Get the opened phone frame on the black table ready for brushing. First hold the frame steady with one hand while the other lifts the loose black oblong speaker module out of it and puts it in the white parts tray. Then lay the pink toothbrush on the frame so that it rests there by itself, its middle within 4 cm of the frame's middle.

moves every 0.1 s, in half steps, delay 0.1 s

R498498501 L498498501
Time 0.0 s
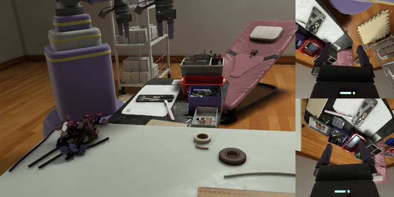C521 R511542513500600500458500591068e463477490 L467547578500600500458500591068e416495601

E510501
E535503
E568506
E594508
E604509
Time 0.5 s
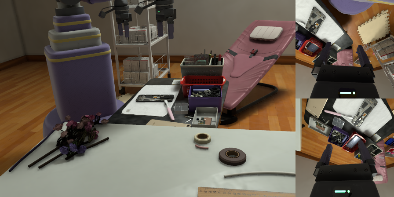C521 R511542513500600500458500591068e463477490 L467547578500600500458500591068e416495601

E593508
E564505
hold
hold
hold
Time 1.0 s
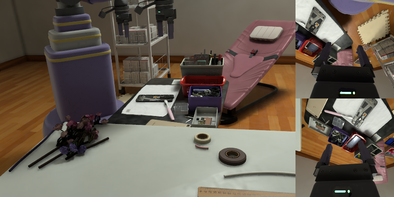C521 R511542513500600500458500591068e463477490 L467547578500600500458500591068e416495601

hold
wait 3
R498500500
R498508500e502510502 L498498500e502510500
R496516500e502520500 Le502520500
R498524500e504526500 Le502528500
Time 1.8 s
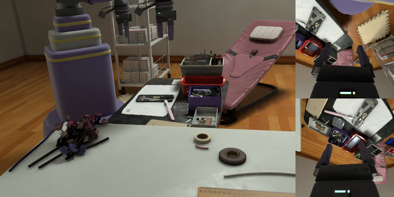C521 R511544512499600500458500591068e463479490 L467547578500600500458500591068e415497601

R498528500e504530500 L500496502e504532500
R498532502e504534500 Le504536500
R498534502e504536500 Le506538498
R498534500e504536500 L498500500e508538499
R498532500e504534500 Le508536497
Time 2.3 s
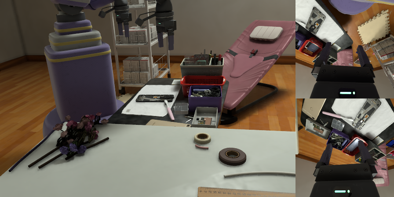C521 R511554512499600500458500591068e463488490 L467547578500600500458500591068e416507601

R498528500e504532500 Le508532497
R498524500e504526502 Le508526497
R500518502e504520502 L498502500e508520499
R500508502e504512502 Le506512498
hold
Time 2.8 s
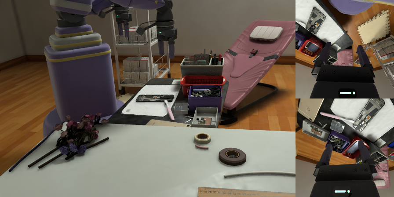C521 R511560513500600500458500591068e463494490 L467547578500600500458500591068e417514600

hold
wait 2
R498506500e502508502 L498506502e504506500
R496522500e504522502 L498520500e504522500
R496536500e504536502 L498536500e504536500
R498546500e506542504 L498546500e504542500
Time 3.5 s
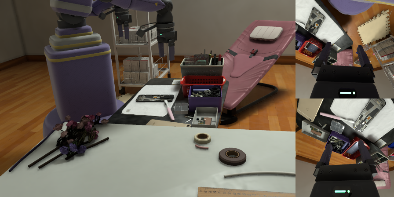C521 R511564512499600500458500591068e463498490 L467551578500600500458500591068e417518600

R498548500500500500500e506544504 L498550502e502542502
R498542500e506542502 L498544502e504542502
R500534502e506538500 L500536500e506542500
R500522502e504530496 L500522500e508538499
R500506500
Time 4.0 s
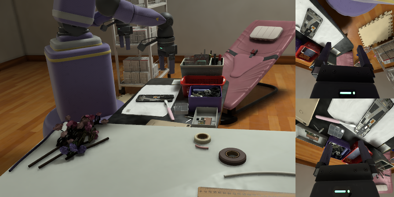C521 R511576513499600500458500591068e464509489 L467563578500600500458500591068e418530601

hold
R498498500
hold
hold
R499500512498484496500 L507504492496498498500
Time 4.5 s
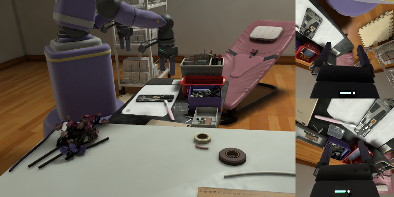C521 R511576512499600500458500591068e464509489 L467563578500600500458500591068e418530601

R498500522497468492497 L517508483494494498487e516500495
R498502530495454492500 L524510474490488495500e519500493
R497504536493442489491 L531512466483484493473e517500493
R497504538493438489500 L531516464479480490500e512500497
R495504536491438491494 L529518464477476490482e504500494
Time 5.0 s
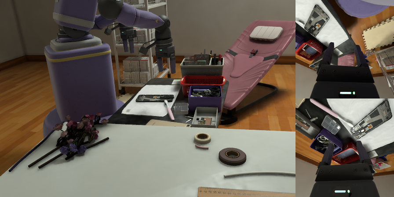C521 R511577520508600497426508567059e466509490 L473566571504599490449511585042e421530599

R495504534489438491500 L525518466473476492500e502500498
R495506532487438491494 L520518470473476492488e500500506
R496508528485438491500 L518518471473476492500e496500504
R496510526485438491494 L516518473472476494490e496500502
R496510526483438493500 L514520475470478496500e496500502
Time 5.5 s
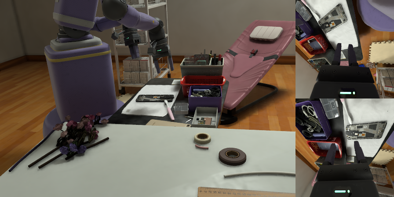C521 R510579529520598492403521511042e469511492 L480572562516594469433533566010e420530599

R496508522483444493500 L512520477472480498500e499502508
R497506514490466495500 L507510485484488499500e514504531
L500502494494496498500e528502554
R498498500500500500500 Le535498563
Le541492559
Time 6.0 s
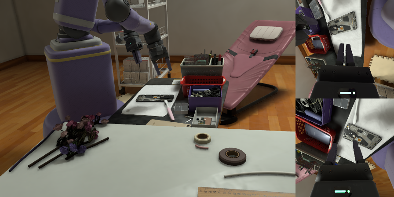C521 R510581532527596491406524476041e470512494 L482575558522588457427544552005e425530609

Le546488556
R498498500500500500500 L498498502498500500495e548484550
R498502506492482497500 L500506494490494501500e530488528
R495510514482456497500 L505518482478486500500
R495514516478444496500 L506528474472482500500
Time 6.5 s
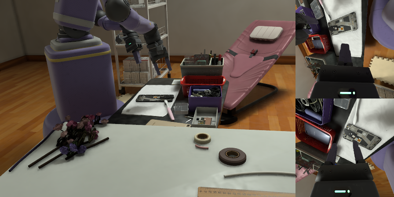C521 R509582533529595489409523465041e471512495 L483577557524585453425546546000e432528618

R495514514476440494500 L504532472470480500500
R495514512474440494500 L500538470476484500500
R493516511472442496500 L498544470482488501500
R493516509472446496500 L494542473
R494514506474450496500 L490536479496498500500
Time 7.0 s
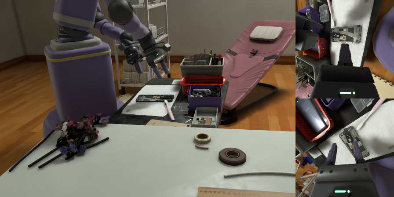C521 R508587537540591486444511418041e473515499 L483588549531574440419554524000e431529611

R496510504480464498500 L491526485
R498506502488480499500 L492514493e514498495
R498502500494492500500 L496504498e512498503
Le506498500
hold
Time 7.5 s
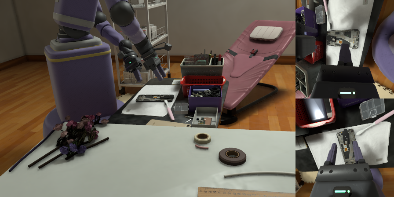C521 R507589537545588484466500406041e474516501 L482593546531573439419554523000e433529608

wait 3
R498498500
L496496500
R498496500
hold
R498498500
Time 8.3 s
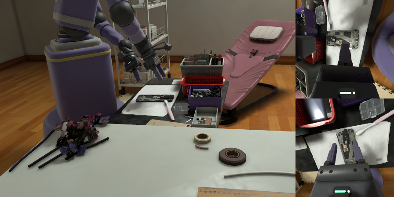C521 R507589537545588484466500406041e474516501 L482593546531573439419554523000e433529608

hold
R498502500 L498500500
R498514500e498516502 L496512500e506512504
R496530500e498532500 L496528500e508532507
R496540500500500502500e500542500 L498540500e506542504
R500540500e502542500 L500540500e506544502
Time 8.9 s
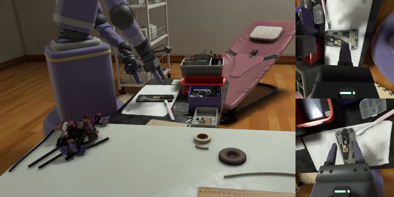C521 R507594537544588484466500406041e473522501 L481598546531573439419554523000e434534609

R500532502e502540498 L500534500500500500500e502544504
R502518502500498498500e500528498 L502520502e500530504
L502504502e502510502
R500498500500500498500
hold
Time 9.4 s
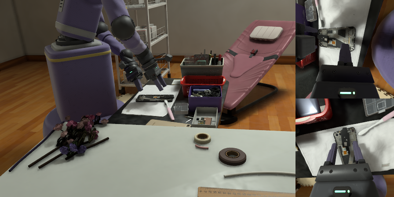C521 R507600537544588484466500406041e473528500 L482604546531573439419554523000e433541610

hold
R496510500 L500508498
R492522501 L500518498500500498500
R492530501 L500520500
R494530502 L500518500
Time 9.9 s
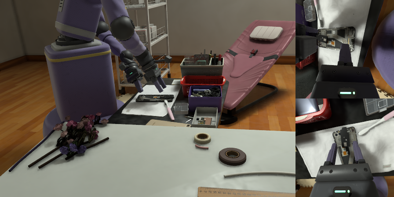C521 R506604537545588484466500406041e472530502 L482607546532573439419554523000e436540608

R498524502 L500512500
R498516500500502500500 L500506502
R498512500
R500508500
R500504502
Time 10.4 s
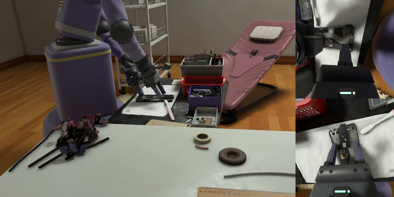C521 R506610537544588483465500406041e471532505 L482610546532573439419554523000e437540607

hold
R498498500
hold
hold
L498500500
L498502500
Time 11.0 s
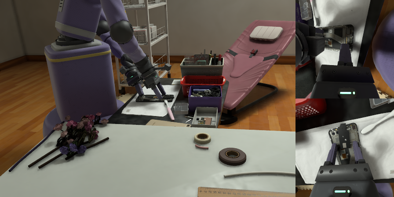C521 R506610538544588483465500406041e471532505 L482610546532573439419554523000e438540607

hold
L498500500
L498502500
hold
hold
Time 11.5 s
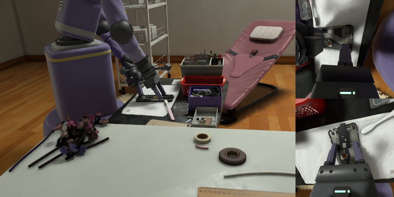C521 R506610537544588483465500406041e471532505 L482610546532573439419554523000e438540606

R500498500500500500477
hold
hold
hold
hold
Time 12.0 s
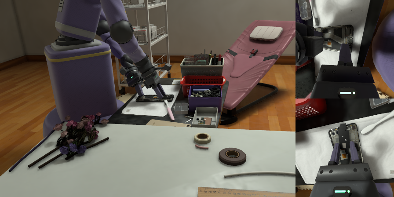C521 R506610537544588483465500406026e471532505 L482610546532573439419554523000e438540606

L498502502
hold
R498486500500500500490 L498500500
R500472498
R503456490
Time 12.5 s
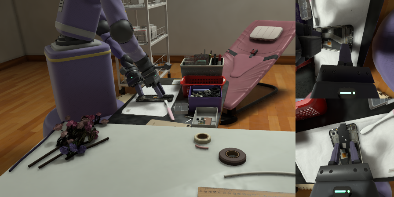C521 R506607537544588484465500406026e471531504 L482610546532573439419554523000e438540606

R504444480
R509436461500498500500
R519432441500498502500
R526440428498498502500
R531452418498496502500
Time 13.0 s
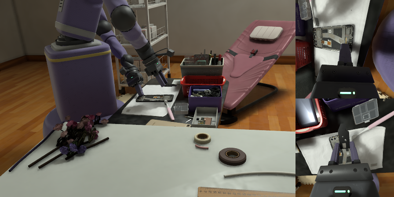C521 R510591525543589484467499406026e476515490 L482610546532573439419554523000e438540606

R535462412498496502500
R539472411498496500500
R545484409498496500500
R547494409498496502500
R551504414496496502500
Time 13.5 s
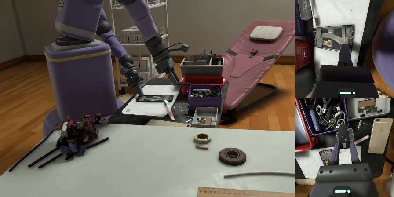C521 R522585500543589485471498404026e482496483 L482610546532573439419554523000e438540606

R554516420
R553534432498498502500
R550550446498496502500
R538554471
R523546494
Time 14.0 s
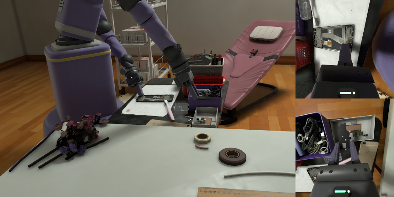C521 R537596483542590485474496404026e484508488 L482610546532573439419554523000e438540606

R510526503
R502508504
hold
hold
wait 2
R496498504
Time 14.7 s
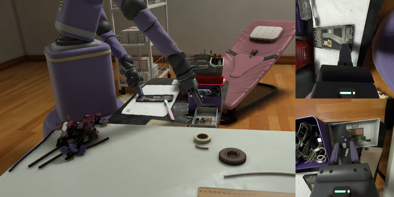C521 R538599483542590485474496404026e485512492 L482610546532573439419554523000e438540606

R494496506
R496496504
hold
hold
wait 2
Re512494505
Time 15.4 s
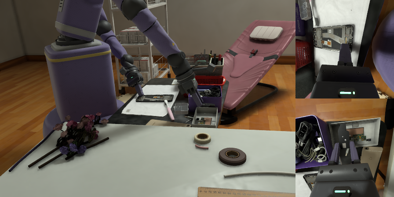C521 R538599483542590485474496404026e485512492 L482610546532573439419554523000e438540606

Re519488508
Re519490508
Re517492507
Re517492507
Re515494507
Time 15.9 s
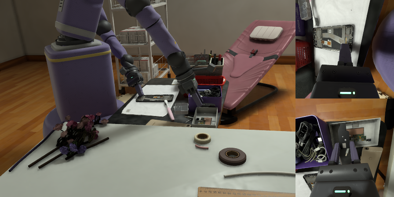C521 R538599483542590485474496404026e489509493 L482610546532573439419554523000e438539606

Re515494509
Re515494509
Re513496509
R496500500e511500511
R492514495500500498500e503518516
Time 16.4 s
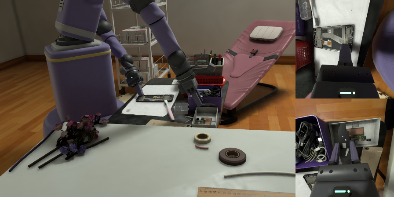C521 R538599483542590485474496404026e492507495 L482610546532573439419554523000e438540606

R487528489
R485534487
R489532489500502500500
R491522493
R492514495498502498500
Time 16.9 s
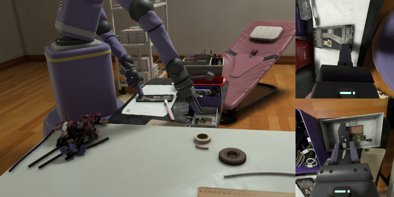C521 R536608481542589485473496404026e490517501 L482610546532573439419554523000e438539606

R494512498
R496510500500502500510
R498504502
hold
R496498500
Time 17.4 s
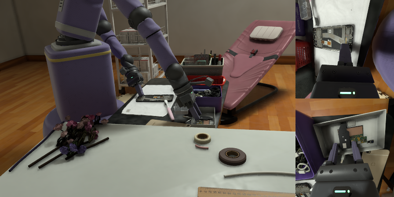C521 R536611480542589484472496404036e488522505 L482610546532573439419554523000e438539606

hold
hold
R496488502 L496490500502500502500
R496478502 L498478504504500502500
R496468502500500498500 L499466512506500502500
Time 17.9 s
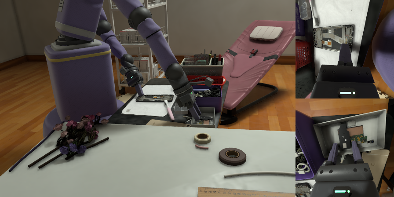C521 R535610480542589484472496404036e489519501 L482609546531574440419553524000e436540607

R496462502 L500456520508500503512
R492450503506512502500 L502450530510500503500
R483442507514526505495 L501448538510500503529
R473448510517538507500 L501452544508500505500
R467462513521548512489 L502456546508500505524
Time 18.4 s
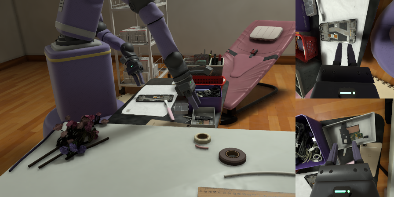C521 R534597481538591484459501409032e491501491 L483597554528579446417549528027e430541617

R461476515521554512500 L502460550508500505500
R456486519519554512500 L502464554506500504516e506490547
R452492522517554513500 L504466554506500502500e508486549
R450498524517554513500 L504468556506502502510
R450508524513556511500 L502472556506500502500
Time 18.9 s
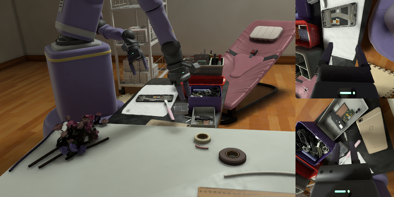C521 R522592486520597486419508442025e490495488 L484586569526584452415544531066e430537630

R450516526511556513497 L502476554506500502500
R454526524509550513500 L502480546504500502500
R462532519505544510500 L501484536504500502500
R477528510503530508500 L502490524
R492518505502514504500 L501494512
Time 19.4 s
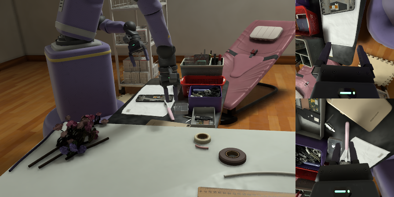C521 R511599491503599489401502486022e492500491 L484581582524586455414540533068e429534638

R498508502500506500500
R498500502 L498498502
hold
hold
hold
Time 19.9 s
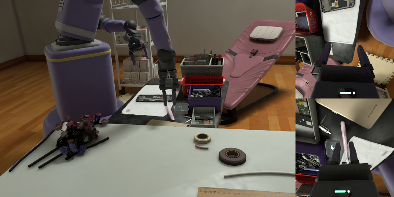C521 R511601492502599489400501490022e492501491 L484580583523586456414540533068e429534638

hold
R498498500
R500498498
hold
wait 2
R500516500
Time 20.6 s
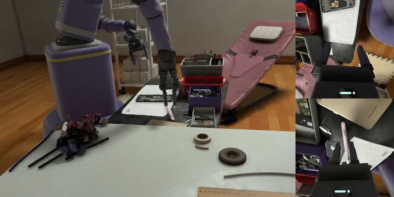C521 R511601491502599489400501490022e492501491 L484580583523586455414540533068e429534638

R500534500e516536531
R500538500500500502500
R500532500
R498524500500502500500
R498518502
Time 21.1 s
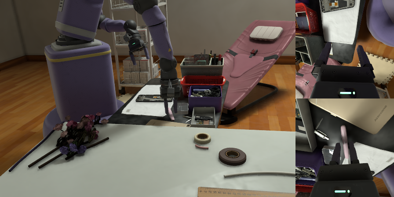C521 R511611491501599490400500491022e494510498 L484580583523586455414540533068e429534638

hold
R498500500
hold
R498496502500500500478
hold
hold
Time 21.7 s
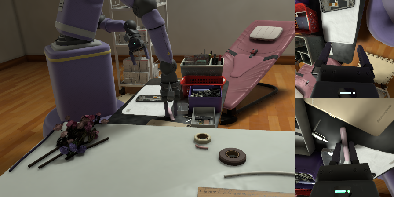C521 R511612491501599490400500491022e493512499 L484580583523586455414540533068e429534638

R498498502
hold
hold
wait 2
R498484502
R498470504
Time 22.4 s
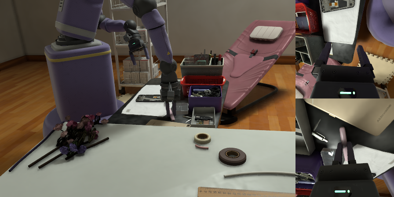C521 R511612491500599490400499491012e494510499 L484580583523586455414540533068e429534638

R497454514500496500500
R496444530500488500500e497450468
R496450550500468500500e496462476
R497464566502446500500
R496478576502438500500
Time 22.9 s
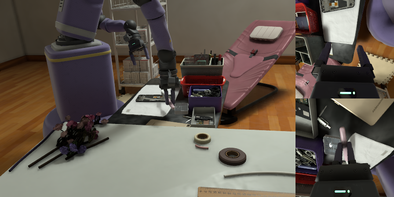C521 R511600499502599490404500473012e494500492 L484580583523586456414540533068e429534638

R494488580502438500500
R495494584502438500500
R497500586500438500500
R497510586500440500500
R496518582500442498500
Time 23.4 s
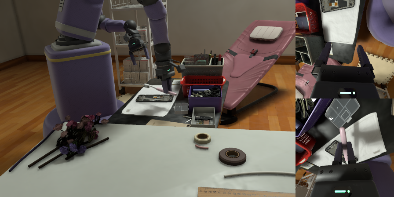C521 R510599522507600494436499423012e499504500 L484580583523586456414540533068e429534638

R495524560500450498500
R497526536498464498500
R499516516500482498500
R498504504500494500500
hold
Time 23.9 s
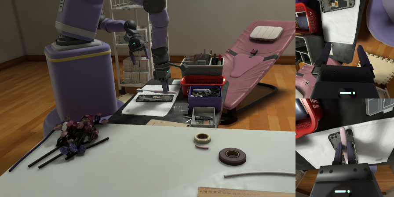C521 R510604534510599496466500406012e502509507 L484580583523586456414540533068e429534638

hold
R498510500
R498522498
R498522498
R498516500502500500516
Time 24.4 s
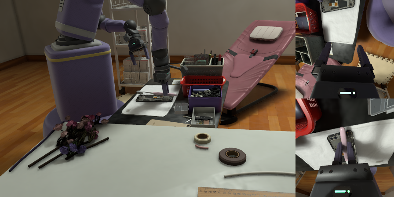C521 R510608534509599496466499406012e501512509 L484580583523586455414540533068e429534638

hold
R498500500
hold
hold
hold
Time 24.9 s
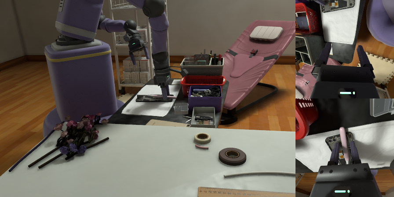C521 R510610533509600497466500406028e501512510 L484580583523586455414540533068e429534638

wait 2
R498488500
R498474500500500500504
R498460500e509472487
R500446496498500500524
R503430490
R505418482500500500522
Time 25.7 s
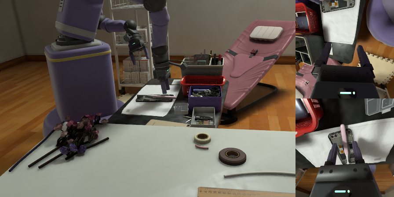C521 R510599533509599496466499406052e502503503 L484580583523586455414540533068e429534638

R510414473
R515418465
R515434465
R512454471
R507476483
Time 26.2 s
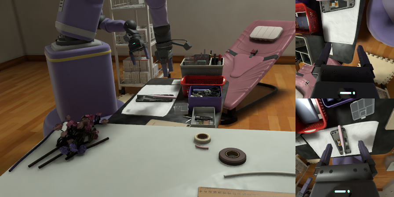C521 R514579525509599497466500406068e494490490 L484580583523586455414540533068e429534638

hold
hold
R498498500
hold
hold
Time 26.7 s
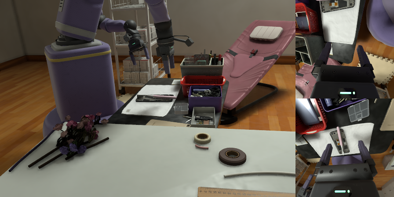C521 R514577523509600496466500406068e493490489 L484580583523586455414540533068e429534638

hold
hold
hold
hold
hold
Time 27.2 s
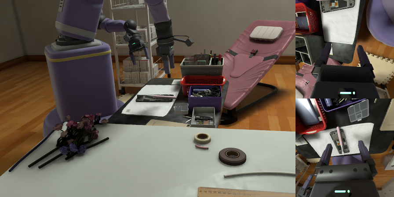C521 R514577523509600496466500406068e493490489 L484580583523586456414540533068e429534638

done
